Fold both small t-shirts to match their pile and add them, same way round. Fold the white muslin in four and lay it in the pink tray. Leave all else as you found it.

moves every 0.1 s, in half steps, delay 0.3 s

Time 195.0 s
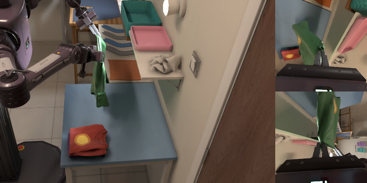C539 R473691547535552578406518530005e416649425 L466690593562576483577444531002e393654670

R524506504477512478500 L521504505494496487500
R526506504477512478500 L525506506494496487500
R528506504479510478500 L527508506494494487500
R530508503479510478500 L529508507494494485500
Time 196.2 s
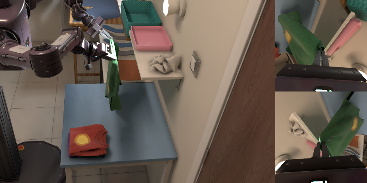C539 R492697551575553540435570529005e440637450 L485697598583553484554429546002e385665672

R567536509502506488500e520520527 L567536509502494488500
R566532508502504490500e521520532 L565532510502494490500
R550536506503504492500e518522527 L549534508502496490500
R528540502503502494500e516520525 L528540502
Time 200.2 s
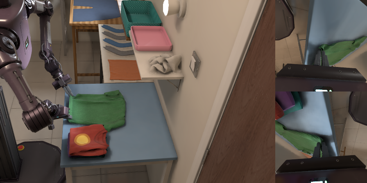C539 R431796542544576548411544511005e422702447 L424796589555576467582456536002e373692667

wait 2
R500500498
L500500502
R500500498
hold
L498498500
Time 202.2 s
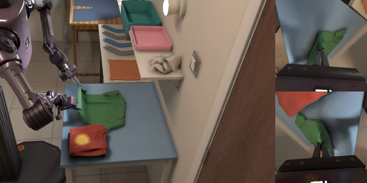C539 R448774544555570546418554517005e426693442 L441774592566570473574446540002e371683671

R544440505501506492500 L543440507501496492500
R544440505499506492500e511476496 L542440505501496492500
R542442505499504492500e511476498 L542440505501496492500
R542442505502504490500e507478495 L541440507501494492500
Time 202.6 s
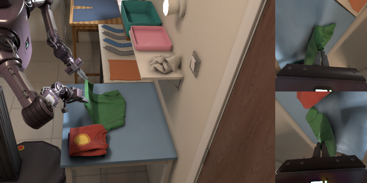C539 R458761546561566545422558521005e427689440 L450761593571566475569441542002e372679673

R542442505502504490500 L541442507501494492500
R542440505501504492500 L542440505501496492500
R542438505501504492500 L542440505501496492500
R542440505501504494500 L542440505501496492500
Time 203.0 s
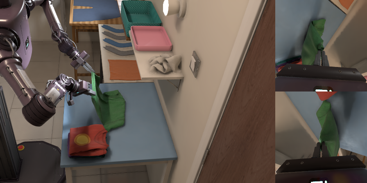C539 R467748547566561543426563523005e428684439 L460748594576562478564437544002e373675673

R542440505501504494500 L542440505501496492500
R542440505501504492500e513486506 L541440507501496492500
R542442505501504492500e517484509 L542440505501496492500
R542440505501504492500 L542440505501496492500
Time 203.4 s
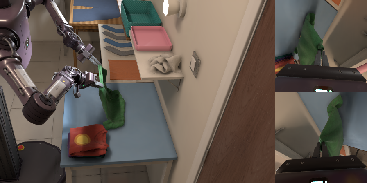C539 R477735548571558541430567526005e429681438 L470735596580558481559433545002e375673674

R540440506501504494500 L541438507501496492500
R540440506501504494500 L540438506501496494500
R542440505501504494500 L540440506501498494500e529482495
R542440505501504494500 L540438504501498494500e529486496
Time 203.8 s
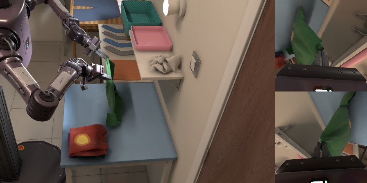C539 R487722550575553540435570529005e432678440 L480722597583553484554429546002e378671673

R540438504501504494500 L540438504501496494500e532490493
R540438504499504494500 L540440504501496494500
R540440504499502494500 L541440507501496494500
R540442506501502496500 L541442507501498496500
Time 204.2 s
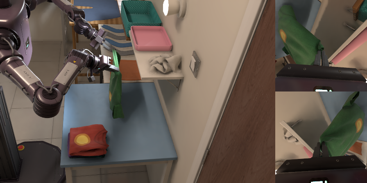C539 R496709551578550538439573531005e436677444 L489709598586550486550427546002e384668672

R536450504501502496500 L536450504501498496500
R528464502e514482514 L526462502
R516478501 L514476500
R504488499 L504488501
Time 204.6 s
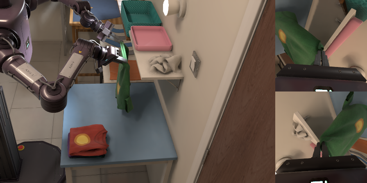C539 R505697552580547537442575532005e441674449 L498697600587547488547425547002e390666670

hold
hold
hold
hold
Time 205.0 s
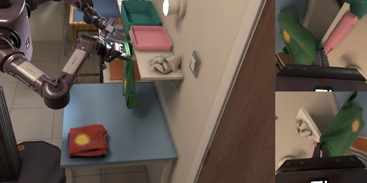C539 R508694553580547537442575532005e442672450 L501694600588547488547425547002e392665670

hold
hold
hold
R496498499
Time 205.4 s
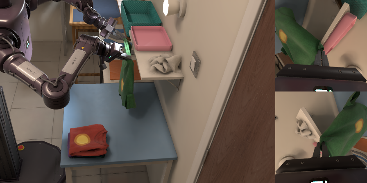C539 R508695553580547537442575532005e442672450 L501694600588547488547425547002e392665670

hold
hold
hold
hold
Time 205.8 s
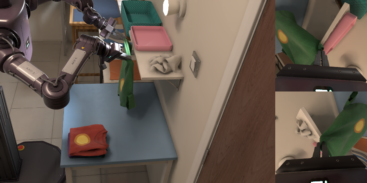C539 R508695553580547537442575532005e442672450 L500694600588547488547425547002e392665670

hold
hold
hold
hold
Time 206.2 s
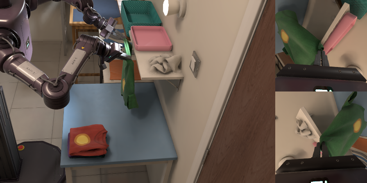C539 R508695553580547537442575532005e442672450 L501694600588547488547425547002e392665670

hold
hold
hold
hold
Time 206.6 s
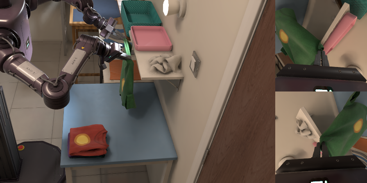C539 R508695553580547537442575532005e442672450 L501694600588547488547425547002e392665670

hold
hold
hold
hold
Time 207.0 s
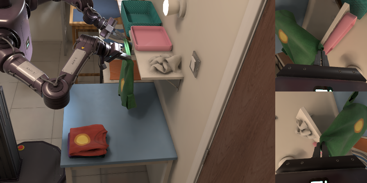C539 R508695553580547537442575532005e442672450 L501694600588547488547425547002e392665670

hold
hold
hold
hold
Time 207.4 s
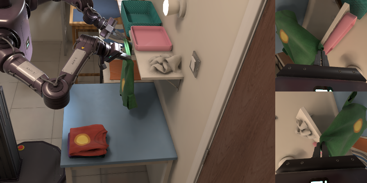C539 R508695553580547537442575532005e442672450 L501694600588547488547425547002e392665670

hold
hold
hold
hold
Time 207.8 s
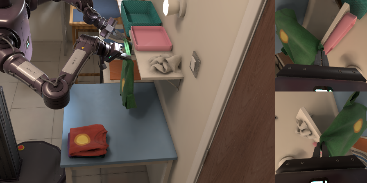C539 R508695553580547537442575532005e442672450 L501694600588547488547425547002e392665670

hold
hold
hold
hold
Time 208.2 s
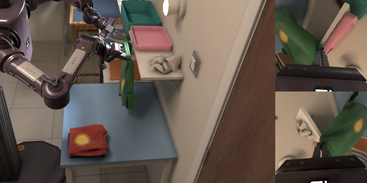C539 R508695553580547537442575532005e442672450 L501694600588547488547425547002e392665670

hold
hold
hold
hold
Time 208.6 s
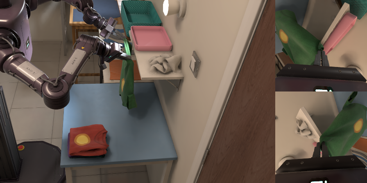C539 R508695553580547537442575532005e442672450 L501694600588547488547425547002e392665670

hold
hold
hold
hold
hold
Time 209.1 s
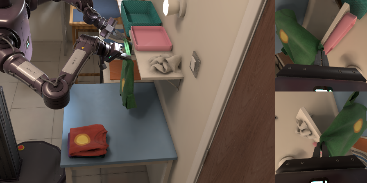C539 R508695553580547537442575532005e442672450 L501694600588547488547425547002e392665670

hold
hold
hold
hold
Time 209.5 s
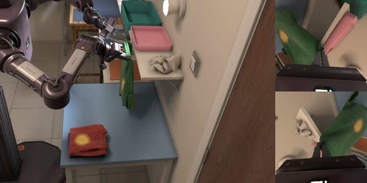C539 R508695553580547537442575532005e442672450 L501694600588547488547425547002e392665670

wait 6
R498502498 L498502500
R498506498 L498506500
R498512498 L498512500
R498516498 L500516500
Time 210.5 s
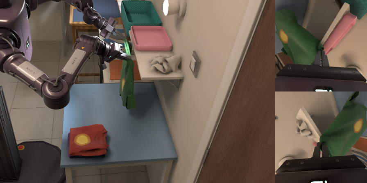C539 R508695553580547537442575532005e442672450 L501694600588547488547425547002e392665670

R500518498 L500520500
R500518500 L498518498
R498518500 L498518500
R498518498 L498518500
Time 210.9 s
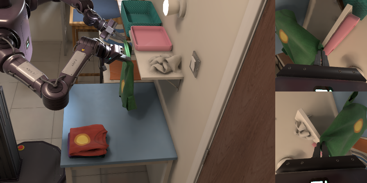C539 R508698553580547537442575532005e441674449 L501698600588547488547425547002e392666670

R498512498 L498514500
R498508500 L498508498
R498504500
hold
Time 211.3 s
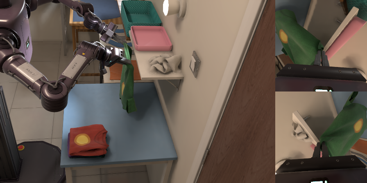C539 R508702553580547537442575532005e440675448 L501702600588547488547425547002e391668670

hold
hold
hold
R496496497
